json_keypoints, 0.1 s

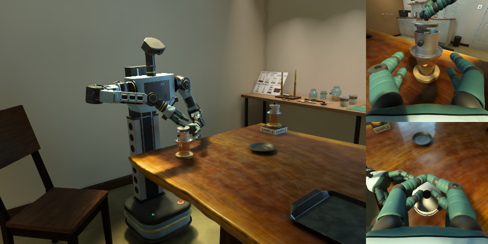R 473 -64 206, 48 62 -62, 79 -61 0, 0, tips 19 -5 130, 19 6 130, -19 14 131, -19 -14 131. L 423 -4 105, 52 -85 -10, -85 -52 0, 88, tips 18 52 131, 19 -52 131, -19 -53 131, -19 52 131. Base. Camera 1710 -1025 609, -77 59 -25, 62 79 -5
{"right": {"points": [415.6, -138.8, 279.6, 465.4, -57.9, 205.6, 481.2, -70.0, 205.6], "thumb": [18.7, -5.2, 129.7], "index": [18.6, 5.8, 130.0], "middle": [-18.6, 13.5, 131.0], "ring": [-18.6, -14.4, 131.0]}, "left": {"points": [361.1, 98.3, 116.8, 377.4, -31.7, 104.8, 469.3, 24.5, 104.6], "thumb": [18.1, 52.1, 131.3], "index": [18.6, -51.8, 131.1], "middle": [-18.6, -52.5, 131.2], "ring": [-18.6, 51.9, 131.4]}, "base": [0.0, 0.0, 0.000]}

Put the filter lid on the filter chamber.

{"right": {"points": [415.4, -139.3, 270.1, 465.1, -58.5, 196.0, 480.9, -70.6, 196.0], "thumb": [18.7, 2.0, 126.5], "index": [18.6, -7.2, 123.1], "middle": [-18.6, -2.5, 124.1], "ring": [-18.6, 1.7, 124.3]}, "left": {"points": [361.2, 98.5, 116.7, 377.3, -31.6, 104.8, 469.6, 24.8, 104.6], "thumb": [18.2, 52.3, 131.3], "index": [18.6, -52.2, 131.1], "middle": [-18.6, -52.5, 131.1], "ring": [-18.6, 51.7, 131.4]}, "base": [0.1, 0.0, 0.000]}
